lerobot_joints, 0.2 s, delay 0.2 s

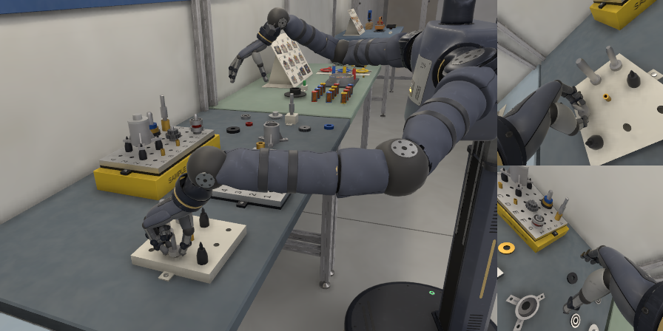R joints 75 52 -52 97 61 -87 34, 611 -299 221, 0 0 -100, 100 0 0, 96, tips 15 -12 123, 21 106 124, 4 106 125, -13 107 122, -28 104 102. L joints 62 52 -52 56 80 -58 -21, 673 462 42, -1 0 -100, -96 27 0, 20, tips 15 -30 123, 23 -66 125, 6 -64 124, -10 -41 57, -22 -41 51. Torso joints 678. Base. Camera 425 1098 504, 13 -91 -40, -99 -12 -4
{"right_j1.pos": 75.4, "right_j2.pos": 52.4, "right_j3.pos": -51.8, "right_j4.pos": 96.5, "right_j5.pos": 61.1, "right_j6.pos": -87.0, "right_j7.pos": 34.5, "right_grip.pos": 100, "right_thumb_x.pos": 15.0, "right_thumb_y.pos": -12.1, "right_thumb_z.pos": 123.1, "right_index_x.pos": 21.1, "right_index_y.pos": 105.7, "right_index_z.pos": 124.2, "right_middle_x.pos": 4.0, "right_middle_y.pos": 106.4, "right_middle_z.pos": 125.3, "right_ring_x.pos": -12.5, "right_ring_y.pos": 106.8, "right_ring_z.pos": 121.6, "right_little_x.pos": -28.2, "right_little_y.pos": 104.4, "right_little_z.pos": 102.2, "left_j1.pos": 62.4, "left_j2.pos": 51.7, "left_j3.pos": -51.9, "left_j4.pos": 55.8, "left_j5.pos": 80.0, "left_j6.pos": -58.4, "left_j7.pos": -21.0, "left_grip.pos": 21, "left_thumb_x.pos": 14.7, "left_thumb_y.pos": -29.8, "left_thumb_z.pos": 123.1, "left_index_x.pos": 23.4, "left_index_y.pos": -66.3, "left_index_z.pos": 124.6, "left_middle_x.pos": 5.6, "left_middle_y.pos": -64.0, "left_middle_z.pos": 123.9, "left_ring_x.pos": -9.7, "left_ring_y.pos": -41.5, "left_ring_z.pos": 56.6, "left_little_x.pos": -21.7, "left_little_y.pos": -40.8, "left_little_z.pos": 51.3, "t1.pos": 678.1, "forward.pos": 0.0, "left.pos": 0.0, "turn_left.pos": 0.0}

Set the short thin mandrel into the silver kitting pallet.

{"right_j1.pos": 75.6, "right_j2.pos": 52.4, "right_j3.pos": -51.8, "right_j4.pos": 96.6, "right_j5.pos": 61.2, "right_j6.pos": -87.2, "right_j7.pos": 34.5, "right_grip.pos": 100, "right_thumb_x.pos": 14.9, "right_thumb_y.pos": -12.0, "right_thumb_z.pos": 123.1, "right_index_x.pos": 21.1, "right_index_y.pos": 105.6, "right_index_z.pos": 124.3, "right_middle_x.pos": 3.9, "right_middle_y.pos": 106.3, "right_middle_z.pos": 125.3, "right_ring_x.pos": -12.6, "right_ring_y.pos": 106.7, "right_ring_z.pos": 121.6, "right_little_x.pos": -28.2, "right_little_y.pos": 104.3, "right_little_z.pos": 102.2, "left_j1.pos": 62.0, "left_j2.pos": 60.2, "left_j3.pos": -54.2, "left_j4.pos": 74.8, "left_j5.pos": 78.6, "left_j6.pos": -60.1, "left_j7.pos": -7.2, "left_grip.pos": 6, "left_thumb_x.pos": 16.1, "left_thumb_y.pos": -40.1, "left_thumb_z.pos": 120.8, "left_index_x.pos": 22.5, "left_index_y.pos": -60.6, "left_index_z.pos": 123.1, "left_middle_x.pos": 6.6, "left_middle_y.pos": -61.6, "left_middle_z.pos": 123.2, "left_ring_x.pos": -10.2, "left_ring_y.pos": -43.1, "left_ring_z.pos": 55.5, "left_little_x.pos": -21.4, "left_little_y.pos": -40.8, "left_little_z.pos": 51.0, "t1.pos": 677.1, "forward.pos": 0.0, "left.pos": 0.0, "turn_left.pos": 0.0}
